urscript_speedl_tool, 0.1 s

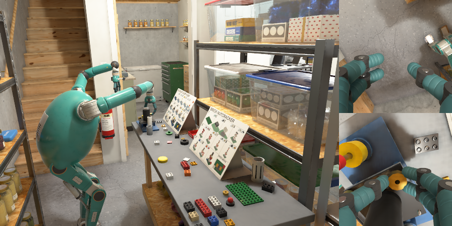R -175 589 2083, 0 100 1, 99 0 -13, 16, tips 0 -16 145, 12 17 147, -12 16 147. L -477 441 2272, -1 100 0, -11 0 -99, 31, tips 0 25 145, 12 -23 147, -12 -23 147. Base. Camera 683, -1 27 96, 100 3 0

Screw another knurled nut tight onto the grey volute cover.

speedl(in_tool([0.002, 0.000, 0.007, 0.00, 0.00, 0.00]), a=5) # right
rq_move(254) # right
set_thumb([0.000, 0.000, 0.000]) # right
set_index([0.000, 0.000, 0.000]) # right
set_middle([0.000, 0.000, 0.000]) # right
speedl(in_tool([0.000, 0.000, 0.000, 0.00, 0.00, 0.00]), a=5) # left
rq_move(191) # left
set_thumb([0.000, 0.000, 0.000]) # left
set_index([0.000, 0.000, 0.000]) # left
set_middle([0.000, 0.000, 0.000]) # left
set_base([0.000, 0.000, 0.00])
